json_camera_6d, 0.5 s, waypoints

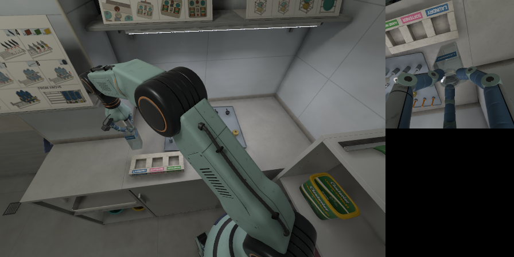R -299 -3 664, 2 60 80, -79 -48 38, 23, tips 0 -18 145, 17 10 146, -17 10 145. Base. Camera 1561, 0 -65 -76
{"arm": {"position": [-0.299, -0.003, 0.664], "rotation": [-0.614, 0.637, -0.465, -0.789, -0.481, 0.383], "gripper": 0.023, "thumb": [0.000, -0.018, 0.145], "index": [0.017, 0.010, 0.146], "middle": [-0.017, 0.010, 0.145]}, "base": [0.000, 0.000, 0.000]}

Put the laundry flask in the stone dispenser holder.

{"arm": {"position": [-0.276, 0.072, 0.628], "rotation": [-0.678, 0.594, -0.432, -0.734, -0.524, 0.431], "gripper": 0.020, "thumb": [0.000, 0.012, 0.126], "index": [-0.019, -0.012, 0.116], "middle": [0.018, -0.011, 0.115]}, "base": [0.000, 0.000, 0.000]}
